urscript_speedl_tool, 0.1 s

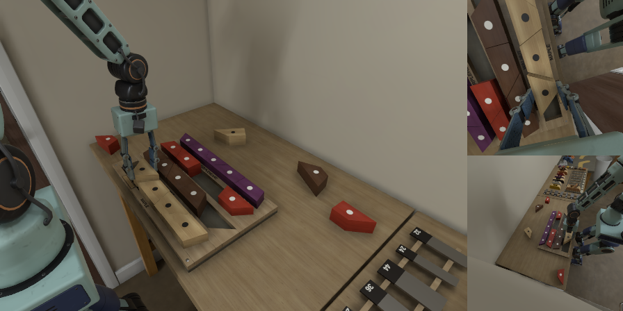R -270 461 608, -9 99 -6, -77 -10 -63, 54. Base. Camera 537, -1 57 82, 100 3 0

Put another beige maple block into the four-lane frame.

speedl(in_tool([0.013, -0.009, 0.034, 0.06, 0.11, 0.02]), a=5)
rq_move(172)
set_base([0.000, 0.000, 0.00])
